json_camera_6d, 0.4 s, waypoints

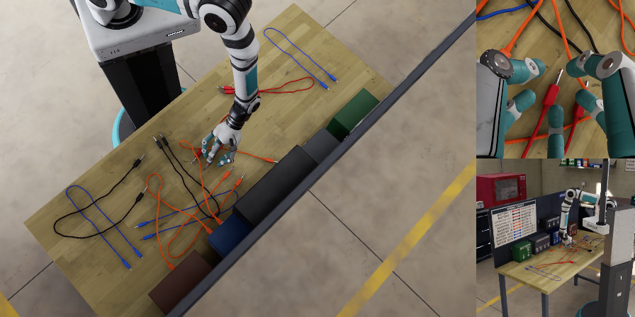R -84 -2 1351, -46 75 48, -63 -65 41, 45, tips 0 -31 147, 29 -10 146, 18 25 146, -18 25 146, -29 -10 146. Base. Camera 1351, 4 -31 -95
{"arm": {"position": [-0.084, -0.002, 1.351], "rotation": [-0.624, 0.120, -0.772, -0.635, -0.654, 0.412], "gripper": 0.045, "thumb": [0.000, -0.031, 0.147], "index": [0.029, -0.010, 0.146], "middle": [0.018, 0.025, 0.146], "ring": [-0.018, 0.025, 0.146], "little": [-0.029, -0.010, 0.146]}, "base": [0.000, 0.000, 0.000]}

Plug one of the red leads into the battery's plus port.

{"arm": {"position": [-0.105, -0.001, 1.371], "rotation": [-0.620, 0.124, -0.775, -0.645, -0.642, 0.414], "gripper": 0.046, "thumb": [0.000, -0.031, 0.147], "index": [0.029, -0.009, 0.146], "middle": [0.017, 0.024, 0.146], "ring": [-0.018, 0.025, 0.146], "little": [-0.030, -0.010, 0.146]}, "base": [0.000, 0.000, 0.000]}
